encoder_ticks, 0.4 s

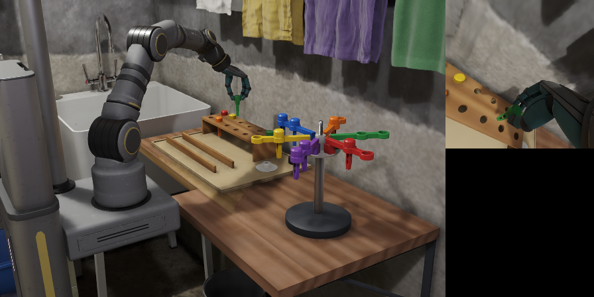R joints -34 33 1 71 -34 54 63, 562 262 194, 1 0 -100, 97 -22 1, 17, tips 13 24 104, 19 53 105, 4 54 105. Torso joints 502. Base. Camera -302 -1188 632, 45 82 -34, 87 -49 -3
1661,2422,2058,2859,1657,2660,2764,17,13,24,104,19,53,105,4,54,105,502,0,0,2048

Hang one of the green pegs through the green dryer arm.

1765,2271,2032,2998,1703,2635,2680,3,15,43,97,17,41,101,4,47,103,502,0,0,2048
